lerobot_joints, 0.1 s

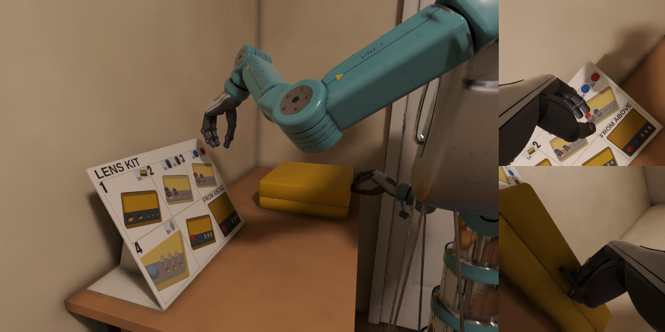R joints -22 -1 13 78 -12 50 5, 352 -298 69, 89 -13 -43, 44 12 89, 8, tips 16 31 124, 21 55 127, 5 53 124. L joints 52 20 -39 89 21 -87 39, 590 171 271, 0 0 -100, -100 -8 0, 18, tips 15 -30 124, 21 -63 125, 4 -64 125. Torso joints 417. Base. Camera 65 790 407, 56 -80 -24, -82 -57 0
{"right_j1.pos": -22.4, "right_j2.pos": -0.8, "right_j3.pos": 12.9, "right_j4.pos": 77.8, "right_j5.pos": -11.9, "right_j6.pos": 49.8, "right_j7.pos": 4.9, "right_grip.pos": 9, "right_thumb_x.pos": 16.4, "right_thumb_y.pos": 30.8, "right_thumb_z.pos": 124.3, "right_index_x.pos": 20.9, "right_index_y.pos": 54.9, "right_index_z.pos": 126.5, "right_middle_x.pos": 4.8, "right_middle_y.pos": 53.4, "right_middle_z.pos": 124.0, "left_j1.pos": 52.1, "left_j2.pos": 20.3, "left_j3.pos": -38.8, "left_j4.pos": 88.5, "left_j5.pos": 21.1, "left_j6.pos": -87.3, "left_j7.pos": 39.2, "left_grip.pos": 19, "left_thumb_x.pos": 15.0, "left_thumb_y.pos": -30.2, "left_thumb_z.pos": 124.3, "left_index_x.pos": 21.1, "left_index_y.pos": -62.9, "left_index_z.pos": 125.1, "left_middle_x.pos": 3.9, "left_middle_y.pos": -63.7, "left_middle_z.pos": 125.2, "t1.pos": 417.5, "forward.pos": 0.0, "left.pos": 0.0, "turn_left.pos": 0.0}

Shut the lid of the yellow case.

{"right_j1.pos": -21.6, "right_j2.pos": -0.6, "right_j3.pos": 12.8, "right_j4.pos": 77.2, "right_j5.pos": -12.0, "right_j6.pos": 48.9, "right_j7.pos": 4.9, "right_grip.pos": 21, "right_thumb_x.pos": 16.4, "right_thumb_y.pos": 27.4, "right_thumb_z.pos": 124.3, "right_index_x.pos": 20.9, "right_index_y.pos": 64.9, "right_index_z.pos": 127.0, "right_middle_x.pos": 4.8, "right_middle_y.pos": 60.4, "right_middle_z.pos": 124.5, "left_j1.pos": 52.3, "left_j2.pos": 20.1, "left_j3.pos": -38.9, "left_j4.pos": 88.0, "left_j5.pos": 21.1, "left_j6.pos": -87.1, "left_j7.pos": 39.1, "left_grip.pos": 19, "left_thumb_x.pos": 14.7, "left_thumb_y.pos": -29.6, "left_thumb_z.pos": 123.8, "left_index_x.pos": 21.0, "left_index_y.pos": -62.9, "left_index_z.pos": 125.1, "left_middle_x.pos": 3.9, "left_middle_y.pos": -63.7, "left_middle_z.pos": 125.2, "t1.pos": 417.2, "forward.pos": 0.0, "left.pos": 0.0, "turn_left.pos": 0.0}
